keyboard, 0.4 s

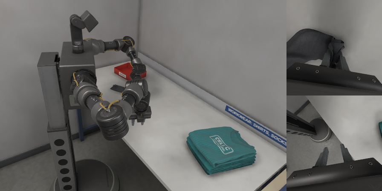R 14 775 955, -6 94 34, 98 0 18, 39. L -23 1031 1597, -5 98 17, 29 18 -94, 22. Base. Camera 1046, 3 53 84, 100 -6 0

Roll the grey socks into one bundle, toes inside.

L> a2 r9 w8 k11 l3 x8
